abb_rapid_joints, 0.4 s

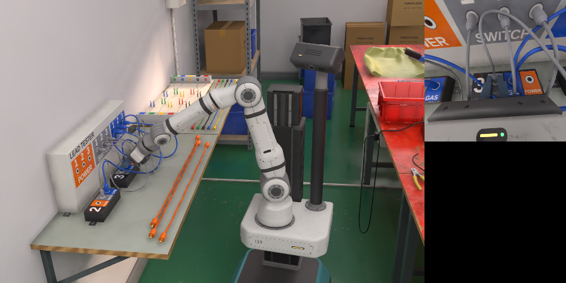R joints 74 9 112 -32 11 36, 203 -587 66, 11 -76 -65, -99 -14 0, 11. Torso joints 228. Base. Camera 1663 315 897, -86 -31 -41, -31 95 -5
MoveAbsJ [74.1,8.9,112.1,-31.5,11.1,35.9], vmax, fine, tool0;
g_MoveTo 11.5;
Set_torso [228.0];
Set_base [0.0,0.0,0.0];

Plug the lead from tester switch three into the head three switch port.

MoveAbsJ [74.2,11.4,112.4,-32.0,10.5,36.6], vmax, fine, tool0;
g_MoveTo 0.4;
Set_torso [227.2];
Set_base [-0.1,0.0,0.0];
